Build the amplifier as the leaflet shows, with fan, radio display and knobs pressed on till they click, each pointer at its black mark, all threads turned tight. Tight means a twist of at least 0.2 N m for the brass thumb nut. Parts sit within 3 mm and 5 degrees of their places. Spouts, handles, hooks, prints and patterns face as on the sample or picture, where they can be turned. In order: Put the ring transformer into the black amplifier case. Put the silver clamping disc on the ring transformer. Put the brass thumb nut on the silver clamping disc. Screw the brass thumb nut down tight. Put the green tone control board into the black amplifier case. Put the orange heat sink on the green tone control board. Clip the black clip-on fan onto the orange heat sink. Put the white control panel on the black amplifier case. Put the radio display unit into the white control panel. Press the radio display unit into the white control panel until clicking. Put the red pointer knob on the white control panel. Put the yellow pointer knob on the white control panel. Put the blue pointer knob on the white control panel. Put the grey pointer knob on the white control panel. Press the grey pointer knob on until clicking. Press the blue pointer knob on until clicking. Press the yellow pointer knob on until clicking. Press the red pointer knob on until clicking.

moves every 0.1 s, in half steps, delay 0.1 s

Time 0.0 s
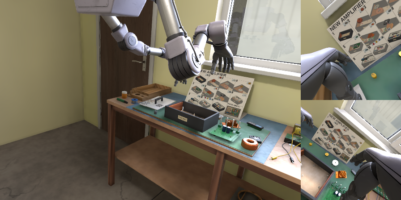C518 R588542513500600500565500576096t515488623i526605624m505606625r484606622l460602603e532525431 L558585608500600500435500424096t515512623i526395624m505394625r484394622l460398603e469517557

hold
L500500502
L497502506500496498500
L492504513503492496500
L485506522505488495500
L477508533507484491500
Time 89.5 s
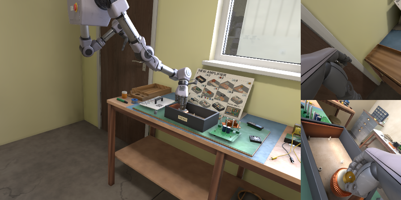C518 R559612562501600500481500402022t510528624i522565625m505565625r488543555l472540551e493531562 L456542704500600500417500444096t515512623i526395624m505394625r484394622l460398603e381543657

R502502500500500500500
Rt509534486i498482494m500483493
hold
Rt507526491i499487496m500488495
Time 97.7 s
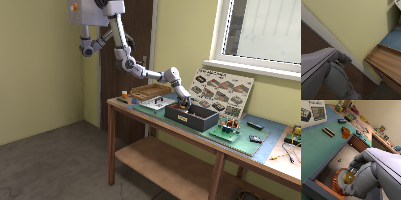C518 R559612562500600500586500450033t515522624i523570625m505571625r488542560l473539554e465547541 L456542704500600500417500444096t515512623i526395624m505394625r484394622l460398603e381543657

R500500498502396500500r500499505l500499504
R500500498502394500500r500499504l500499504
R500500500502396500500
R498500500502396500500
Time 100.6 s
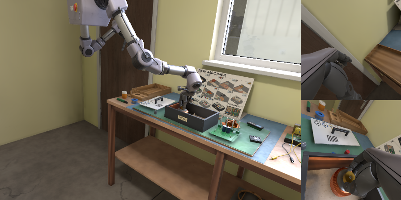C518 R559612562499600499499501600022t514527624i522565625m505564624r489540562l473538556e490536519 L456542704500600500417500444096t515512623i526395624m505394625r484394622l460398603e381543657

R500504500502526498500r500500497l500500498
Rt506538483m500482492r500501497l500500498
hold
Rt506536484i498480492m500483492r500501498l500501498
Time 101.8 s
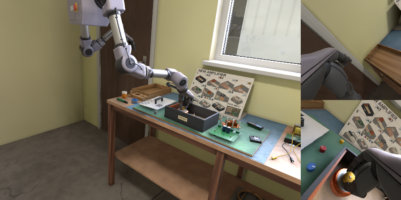C518 R559612562499600500577501564023t514527624i522565625m505564625r488543556l472540551e469544517 L456542704500600500417500444096t515512623i526395624m505394625r484394622l460398603e381543657

R500504502500564498500
R502504500498536500500
R500504500498514500500
Rt510534487i499483494
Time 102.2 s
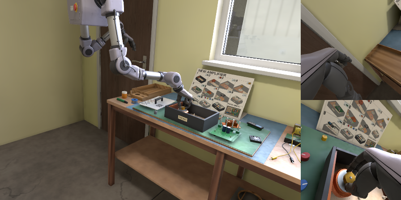C518 R559612562500600501592500539023t510526624i522564625m505564625r488543556l472540551e464546522 L456542704500600500417500444096t515512623i526395624m505394625r484394622l460398603e381543657

hold
R500504500498502500500t511534487
R500504500498512500500
R500504500500526500500
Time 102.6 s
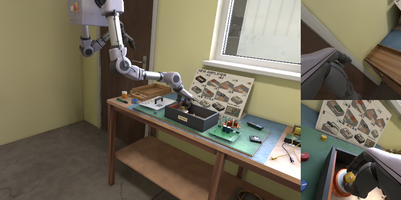C518 R559612562500600500593500536023t512526624i522564625m505564625r488543556l472540551e464546523 L456542704500600500417500444096t515512623i526395624m505394625r484394622l460398603e381543657

R500504500500538502500
R500504500500544502500t511534486m500484493
R500504500500542500500
R500504500498534500500
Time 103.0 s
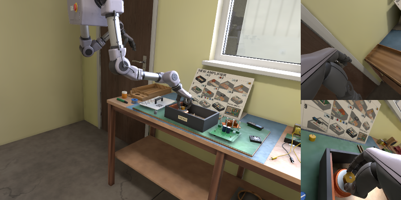C518 R559612562500600501600500510023t512526624i522564625m505564625r488543556l472540551e462547528 L456542704500600500417500444096t515512623i526395624m505394625r484394622l460398603e381543657

R500504500498520500500
Rt512535486
hold
hold
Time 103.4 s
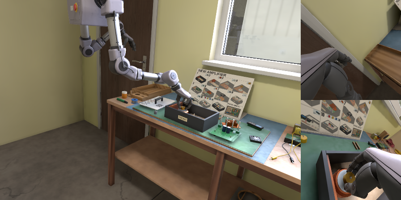C518 R559612562500600501600500502023t512526624i522564625m505564625r488543556l472540551e462547529 L456542704500600500417500444096t515512623i526395624m505394625r484394622l460398603e381543657

R500504500500518502500
R500504500500532502500
R500504500498538500500t513535486
R500504500498538500500
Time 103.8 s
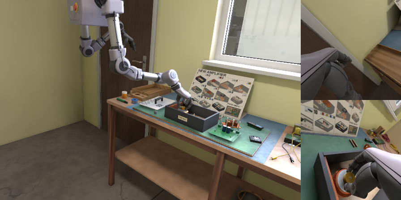C518 R560612562500600501599500486023t512526624i522564625m505564625r488543556l472540551e462547533 L456542704500600500417500444096t515512623i526395624m505394625r484394622l460398603e381543657

R500504500500526500500
hold
Rt511535486i499486495m500484493
hold
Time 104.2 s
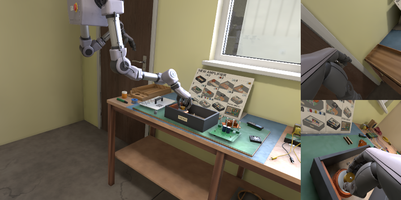C518 R560612562501600501597500476023t515526624i522562625m505564625r488543556l472540551e462547535 L456542704500600500417500444096t515512623i526395624m505394625r484394622l460398603e381543657

R498502498498504502500t510534486
R498502498498518502500
R498504498500530502500
R498504498500538500500
R498502498500538500500
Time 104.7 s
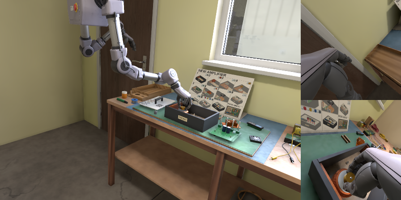C518 R560612562500600501593500464023t514526624i522562625m505565625r488543556l472540551e464547539 L456542704500600500417500444096t515512623i526395624m505394625r484394622l460398603e381543657

R498502498500526500500
hold
Rt513535486
hold
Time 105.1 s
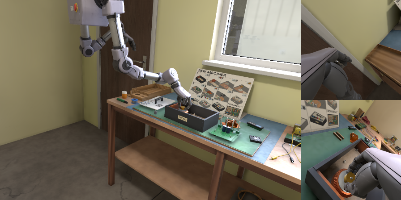C518 R560612562501600501588500452023t513526624i522562625m505565625r488543556l472540551e465547541 L456542704500600500417500444096t515512623i526395624m505394625r484394622l460398603e381543657

Rt510527491i499490497m500487495
R497500496t504509498i500496499m500495498
R497498496t500499500i500501500m500500501
Rm500500499
R499498496498502502500t501499500m500500499
R498496498i500500499
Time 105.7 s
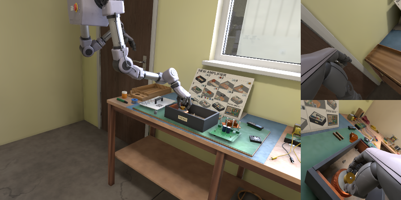C518 R560612562501600501587500451027t512524624i522564625m505567625r488543556l472540551e465547541 L456542704500600500417500444096t515512623i526395624m505394625r484394622l460398603e381543657

R498494498t501498500i500502500m500503500
R501486496t501495500i501507500m500507500r500499503l500499502
R505474493500502500500t501495500i501510500m500507500r500499505l500499504
R517460476500506500500t501497500m500504500r500499505l500499504
